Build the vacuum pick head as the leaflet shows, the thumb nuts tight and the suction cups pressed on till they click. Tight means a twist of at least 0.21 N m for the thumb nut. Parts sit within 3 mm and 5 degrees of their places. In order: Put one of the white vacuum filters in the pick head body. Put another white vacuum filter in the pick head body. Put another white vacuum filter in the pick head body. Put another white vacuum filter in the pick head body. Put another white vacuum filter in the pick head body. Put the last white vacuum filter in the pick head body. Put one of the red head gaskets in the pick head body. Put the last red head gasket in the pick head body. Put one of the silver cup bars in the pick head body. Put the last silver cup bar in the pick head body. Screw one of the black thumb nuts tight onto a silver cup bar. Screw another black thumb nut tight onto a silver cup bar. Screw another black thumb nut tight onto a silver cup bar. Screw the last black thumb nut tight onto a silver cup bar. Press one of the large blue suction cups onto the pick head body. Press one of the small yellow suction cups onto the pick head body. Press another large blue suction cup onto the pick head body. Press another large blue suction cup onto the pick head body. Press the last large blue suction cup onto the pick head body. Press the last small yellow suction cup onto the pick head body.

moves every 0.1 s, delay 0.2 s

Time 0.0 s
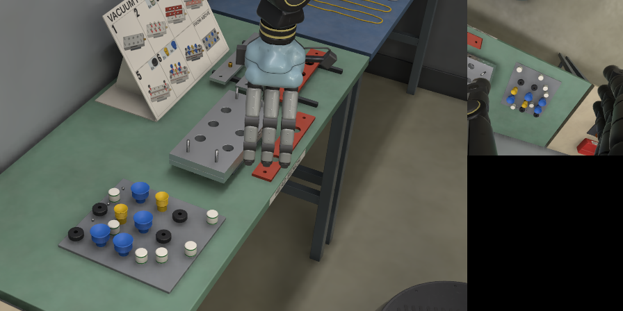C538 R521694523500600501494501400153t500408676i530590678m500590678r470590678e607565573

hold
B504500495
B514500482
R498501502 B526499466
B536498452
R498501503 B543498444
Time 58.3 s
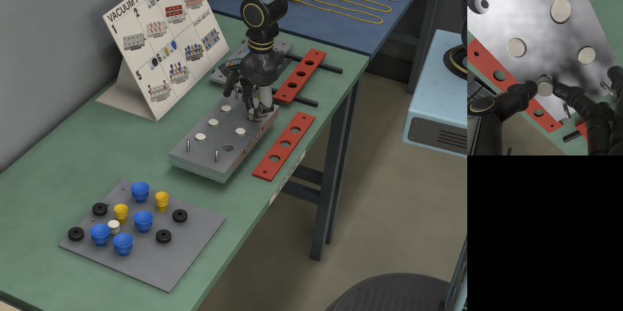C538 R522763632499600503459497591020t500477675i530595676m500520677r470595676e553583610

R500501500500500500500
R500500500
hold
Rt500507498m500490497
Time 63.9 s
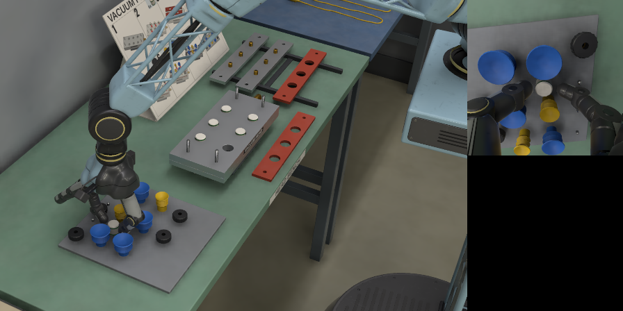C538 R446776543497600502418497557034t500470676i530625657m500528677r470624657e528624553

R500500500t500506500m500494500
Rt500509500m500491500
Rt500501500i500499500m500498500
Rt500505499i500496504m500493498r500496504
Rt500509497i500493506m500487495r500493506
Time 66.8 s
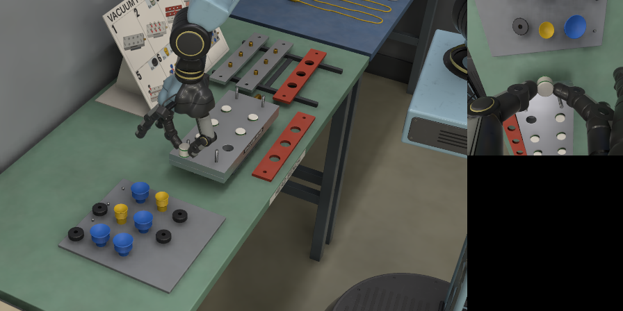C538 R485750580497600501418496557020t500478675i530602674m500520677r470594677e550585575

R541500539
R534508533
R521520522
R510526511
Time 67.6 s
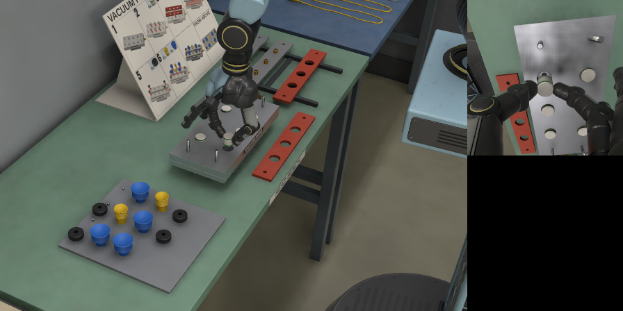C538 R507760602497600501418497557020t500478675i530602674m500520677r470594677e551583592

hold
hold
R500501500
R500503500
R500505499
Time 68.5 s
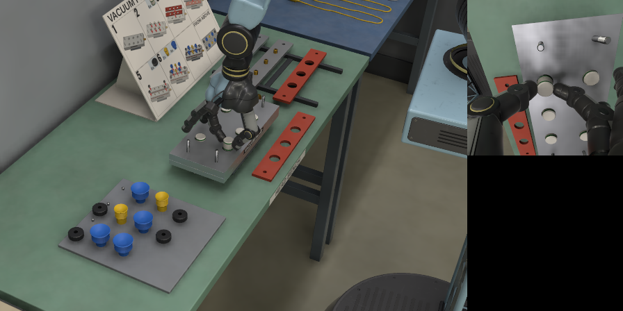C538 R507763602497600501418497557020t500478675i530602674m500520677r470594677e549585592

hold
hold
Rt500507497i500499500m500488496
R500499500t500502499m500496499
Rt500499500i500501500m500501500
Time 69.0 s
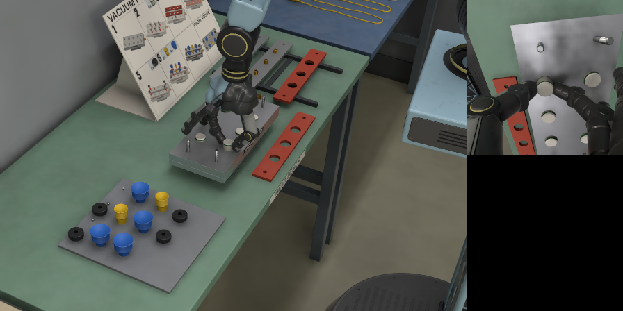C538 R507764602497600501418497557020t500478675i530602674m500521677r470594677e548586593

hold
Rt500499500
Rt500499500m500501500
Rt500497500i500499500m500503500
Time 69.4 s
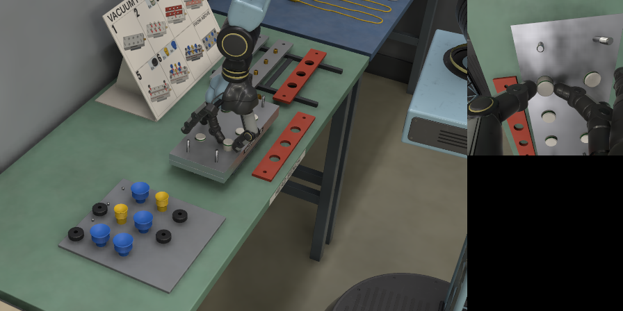C538 R507764601497600501418497557023t500476675i530603673m500523678r470594677e548586593

Rt500496500m500504500
Ri500504497m500503500r500506497
Rt500497500i500513492r500517491
R500499500i500515490m500501500r500523486
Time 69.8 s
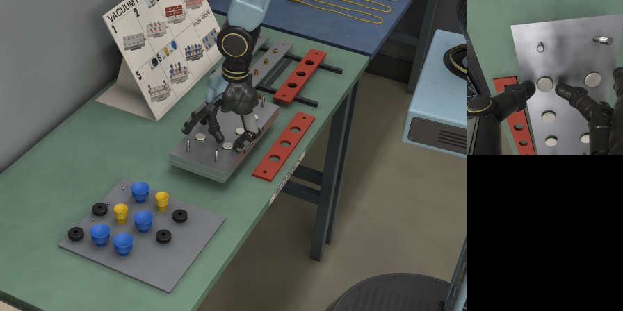C538 R507764601497600501418497557029t500473675i530601674m500526678r470594677e548586593

R500496500i500513491r500520486
R500491500t500499500r500514490
R500485500i500505496m500501500r500508493
R500480500i500505496r500505496
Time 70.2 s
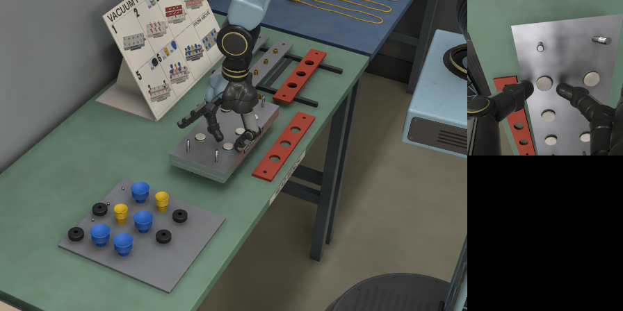C538 R507762601497600501418497557032t500471675i530616665m500527678r470618663e548585592

R501481500i500505496
R500485500i500505495
R500492500
hold
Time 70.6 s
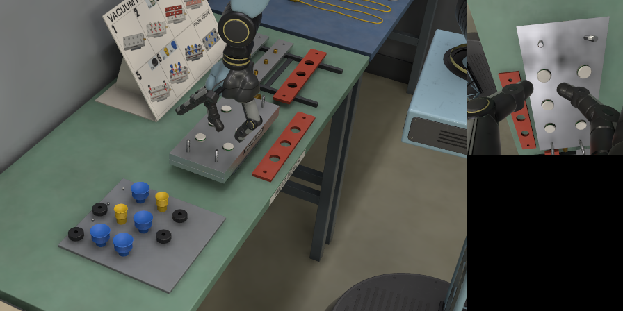C538 R507755601497600502418497557034t500471675i530622660m500527678r470625657e554580592

hold
Rt500499501
Rt500490504m500509503
Rt500470507m500529506
Rt500451503m500544503
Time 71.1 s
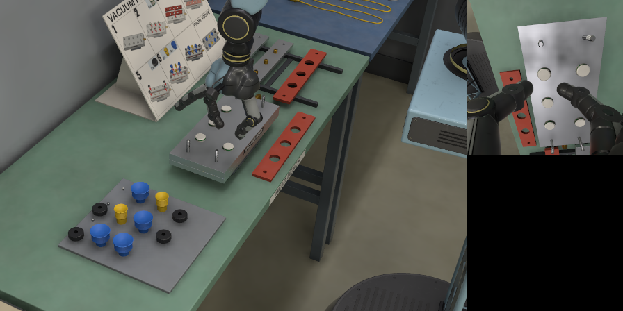C538 R507753601497600502418497557035t500470676i530624657m500528678r470625657e555579591

Rt500448497m500551497
Rt500465495m500536495
hold
Rt500489496
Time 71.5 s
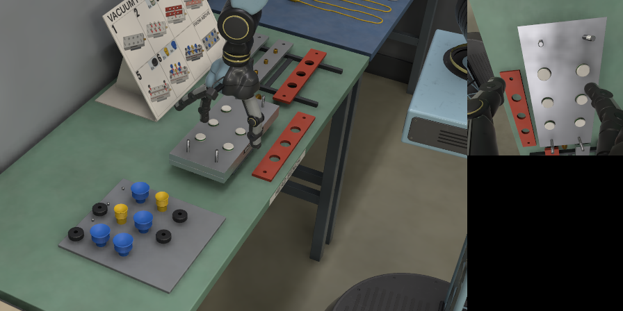C538 R507753601497600502418497557144t500417679i530624657m500584680r470625657e555579591

Rm500502499
R501500501500499500500t500498498m500499499
R505500504500495500500t500504499m500496499
R510500507501490499500t500508500m500493500
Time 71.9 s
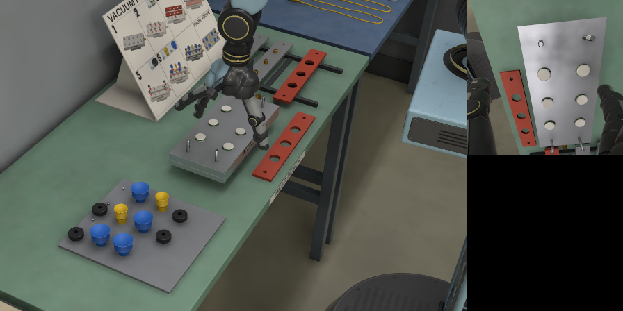C538 R507753601497600502418497557153t500408676i530624657m500590679r470625657e555579591

R515499510501484499500t500510500m500491500
R518499512501478499500t500510500m500490500
R520499515501472499500t500509500m500489500
R521500515502467499500t500507500m500490500
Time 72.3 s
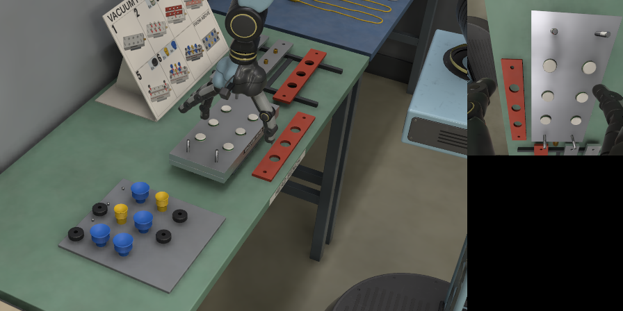C538 R512753605498600502408497540139t500418676i530624657m500580679r470625657e557578594

R521500515502466499500t500506500m500496500
R520499513502466499500t500506499m500496499
R519499514502466499500t500497500m500497500
R519499514503466500500t500501501i500497503m500489501r500496503
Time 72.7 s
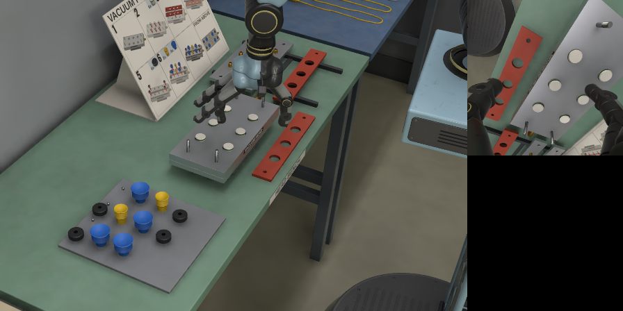C538 R521753611498600504400498491121t500426677i530624657m500570678r470625657e560575602

R519499514503466501500t500499499i500501500m500499500r500500499
R521500514502466500500t500505499r500501499
R523501516502466500500
R524505517502468501500
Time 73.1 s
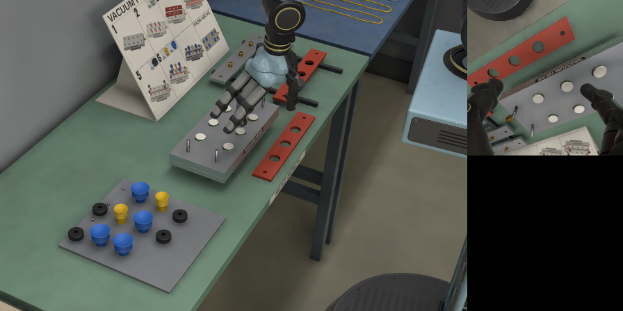C538 R529753617494600506419499441114t500427676i530624657m500564679r470623658e565573607

R525517517502474501500
R524531517501482501500m500501500
R515537512501491501500
R507536507
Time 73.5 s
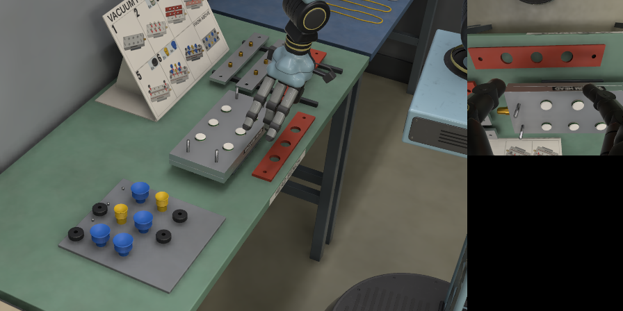C538 R540758624491599505453500412114t500430676i530625657m500567678r470625657e564574610

R503528502
R500518501
R500508501
hold
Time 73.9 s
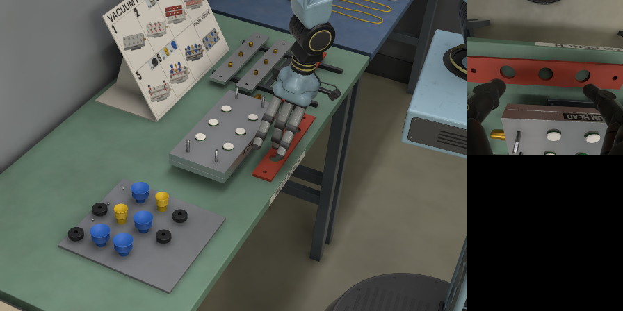C538 R543772627490599504457500410114t500430676i530625657m500567678r470625657e546589605

R500500499500500500500
hold
R500501500
R501504500
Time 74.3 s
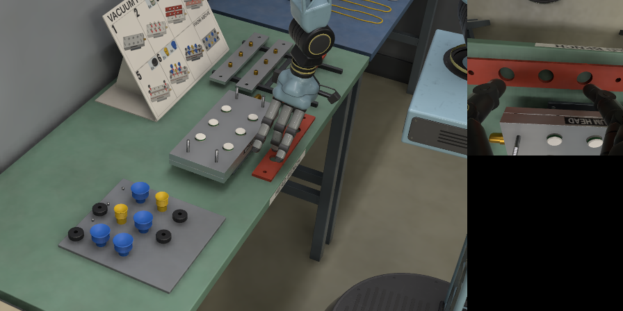C538 R543774627490599505457500410114t500430676i530625657m500567678r470625657e544591603

R501508499
R500512499
R500512499
R500510500
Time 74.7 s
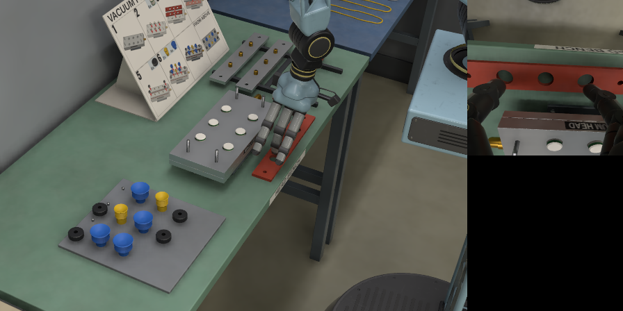C538 R543776627490599505457500410114t500430676i530625657m500567678r470625657e542593602

R500507500
R499504497
R497501493500499500500
R495499489
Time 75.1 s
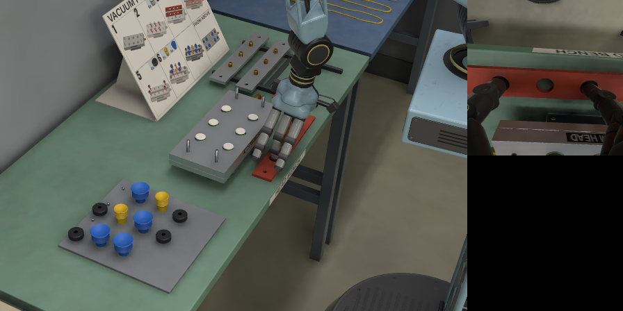C538 R544780626490599505457500410114t500430676i530625657m500567678r470625657e538598601

R494499486500499500500
R492500482500498500500
R491500478m500503500
R489501473500498500500
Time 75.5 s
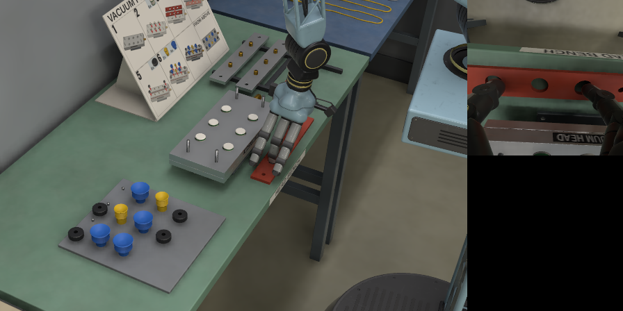C538 R541780621490599504459500409112t500430676i530625657m500565678r470625657e537598597

R488501470500497500500m500505500
R487501468500496500500t500502501m500508500
R487502468500496500500t500503501m500509499
R487502468500496500500m500510499
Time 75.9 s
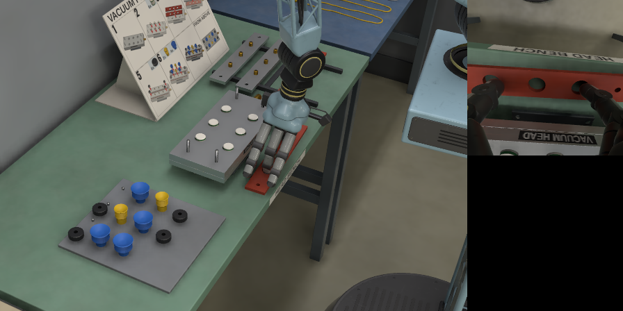C538 R536780610490599504462500408110t500429675i530625657m500562679r470625657e538597588

R487502468500496500500m500512498
R486502467500496500500m500514498
R486502467500496500500t500503500m500514498
R486502467500496500500m500515498
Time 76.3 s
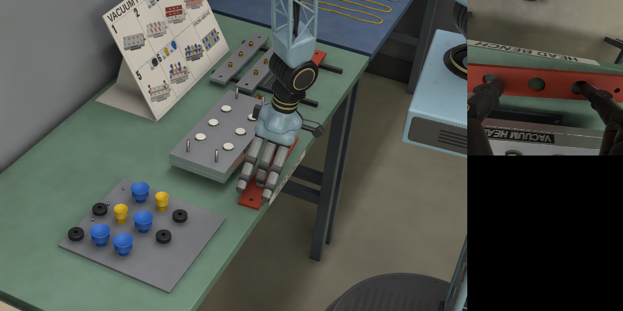C538 R531780597489599504467500406110t500429676i530625657m500562678r470625657e539596578

R486502468500496500500t500503500m500515498
R487502468500496500500m500514498
R487502468500497500500t500501500
R488501470500497500500t500499500m500508499
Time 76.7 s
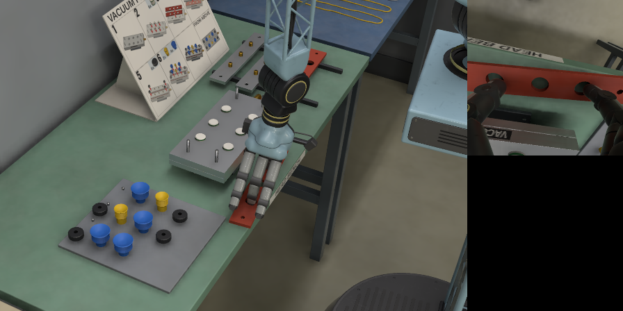C538 R525780584489599503472500404115t500432676i530625657m500569678r470625657e541596570

R488501472500497500500t500498500m500506499
R490501476500498500500m500504500
R492501480t500502500i500499501m500495501r500499501
R493501484500499500500t500507501i500496504m500486502r500494505
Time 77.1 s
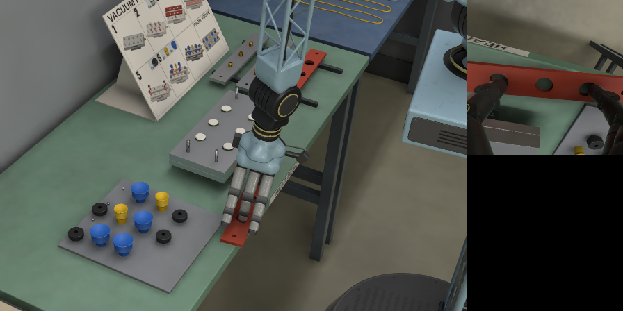C538 R520780571489599502476500403119t500431676i530625657m500573677r470625657e542597563

R495501487t500512501i500493506m500481502r500493506
R496500493t500509501i500491507m500489501r500492506
R499497497t500497500i500504496m500507499r500505496
R500492500t500494499i500510491m500512498
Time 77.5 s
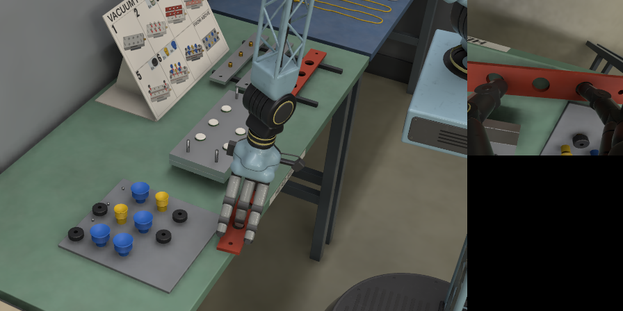C538 R517780565490599503477500403100t500434676i530619662m500557679r470619662e543597560

R500489501t500493499
R500492501t500497499m500504499
Rm500501500
R500500500t500501500
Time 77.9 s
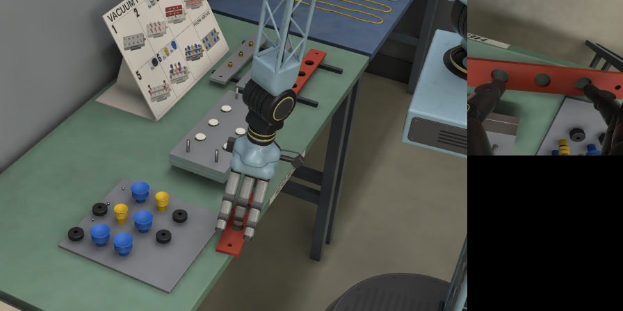C538 R517776565489599503478500403115t500430676i530622660m500568678r470625657e545594560

hold
R500499500500499500500t500503500i500502498m500497500
R500495500500497500500t500506500m500494500
R500491500500495500500t500510500m500491500
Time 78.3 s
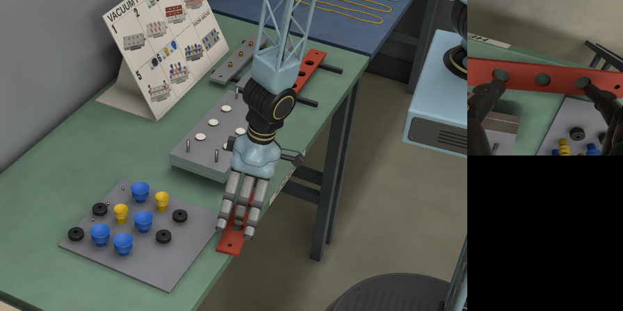C538 R517776565489599502478500403114t500430676i530623659m500568678r470625657e545594561

R500488500499489499500t500510500m500489500
R500488501498482498500t500508500m500489500
R500488502498476498500t500506500m500489500
R500487501497472498500t500505500m500489497e500491547
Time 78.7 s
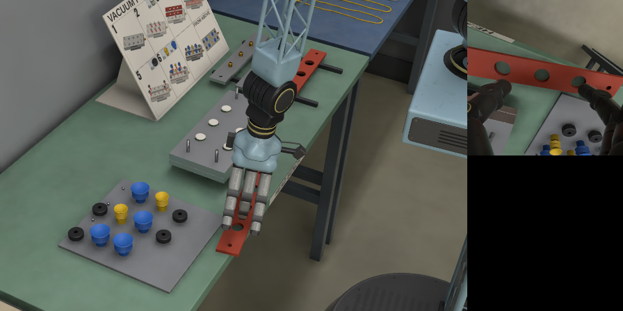C538 R517772565490600500495499400092t500441676i530622660m500556678r470625657e547589569

R500487500497470497500t500506500m500488492e500494550
R499488501498469497500t500508500e500496549
R499489501498470497500t500509496m500495492e500499547
R499489500498471496500t500511491m500496493e500501543
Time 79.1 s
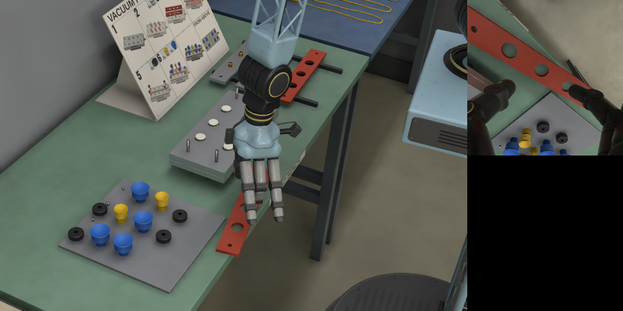C538 R517767565494600494533496406073t500446676i530622660m500542672r470625657e547586583

R500489499499471496500t500511486m500496493e500503541
R500489499499471496500t500505493e500505539
R499488500499471496500t500503494
R500489500500472497500t500501497
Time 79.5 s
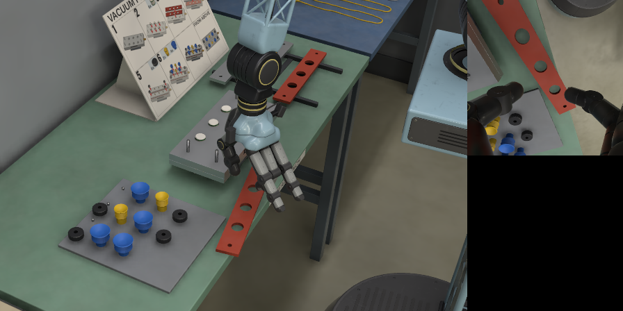C538 R517761565504600493575493434053t500460665i530622660m500536663r470625657e548587604

R500492501500475497500t500501497
R501496501500480497500t500499504i500502498m500496499r500499501
R501501502500486498500t500498503i500503497m500501500r500499500
R501504501500491499500t500500501m500499500
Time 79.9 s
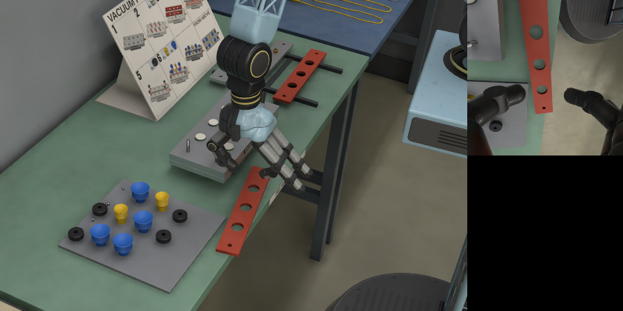C538 R517757565510599496594489467051t500461661i530621660m500535662r470625657e548589614

R501504500t500501497i500505496m500502501r500501499
R501502501500499500500m500501500r500503497
R501500501r500503497
Ri500501499r500505496
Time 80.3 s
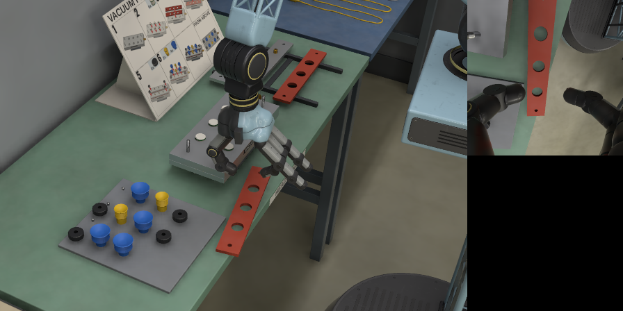C538 R517759566511599497596488475051t500461662i530623659m500535662r470621660e547591615

hold
R500505500r500505496
R500511500501501500500
R500516500
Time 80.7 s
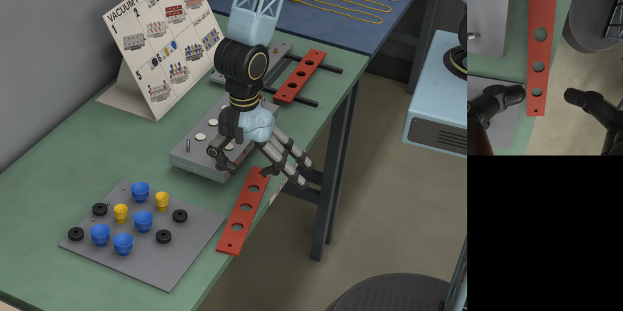C538 R517759566511599497596488475051t500462660i530625657m500536662r470623659e547591615

R499519500
R500524502500501500500
R500528502
R500527501500501501500
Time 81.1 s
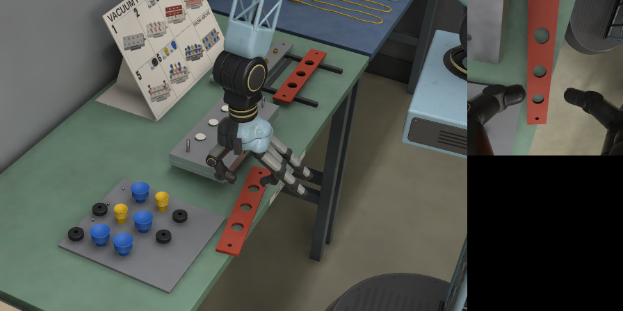C538 R517766566512599497596488474051t500461660i530625657m500536662r470625657e542595612

R500524500500501501500
R501520500
R500516501
R500512501
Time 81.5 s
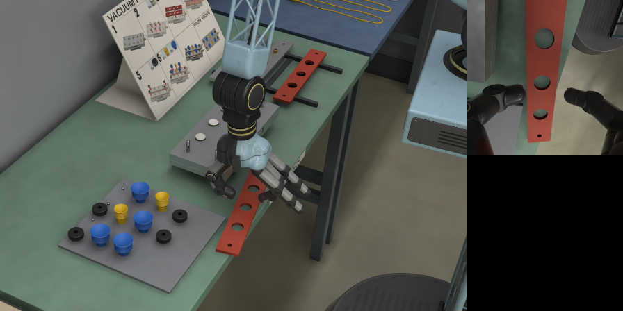C538 R517778566511599497596488473051t500461660i530625657m500536662r470625657e536603609

R500508500
hold
hold
hold
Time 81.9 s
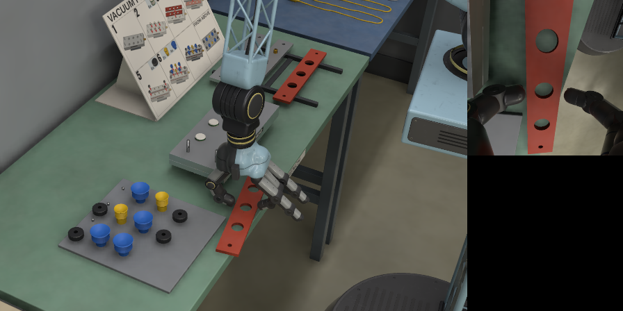C538 R517783566511599497596488473051t500461660i530625657m500536662r470625657e532607606

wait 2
R500502500
R500505500
R500506500
R500500500
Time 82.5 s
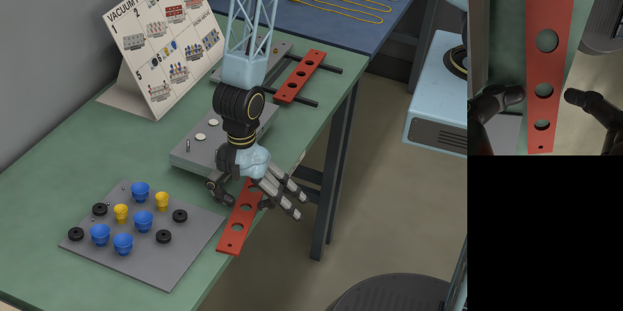C538 R517783566511599497596489473051t500461660i530625657m500536662r470625657e532607606

R501499500
hold
hold
hold
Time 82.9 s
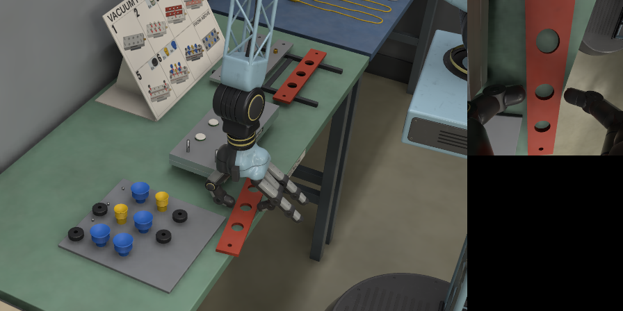C538 R517784566511599497596489473051t500462660i530625657m500536662r470625657e532608605

hold
Rt500501499m500500499
R500501500t500505498m500496498
R500502500t500508498m500493498
R500502500t500510499m500490499
Rt500499501i500499501m500500499r500499501
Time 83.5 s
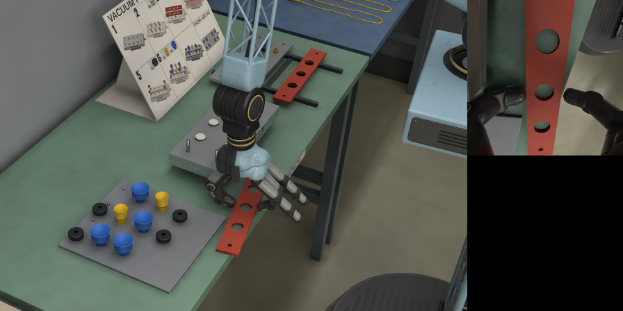C538 R517784566511599497596489473047t500464659i530625657m500534661r470625657e532608605

Rt500499500i500496503m500497498r500496503
Ri500494505r500495505
Rt500506498i500493506m500490497r500493506
Rt500507498i500492506m500490497r500492506
Ri500492506m500489497
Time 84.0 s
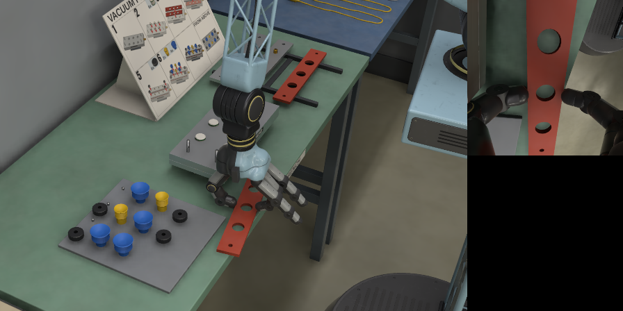C538 R517784566511599497596489473042t500466658i530621660m500531660r470622660e532608605

Rt500508497m500489496r500495504
R500496500i500494504m500488495r500493504
R500491500i500494503m500487495
R500483501t500509497i500495503m500486495r500495503
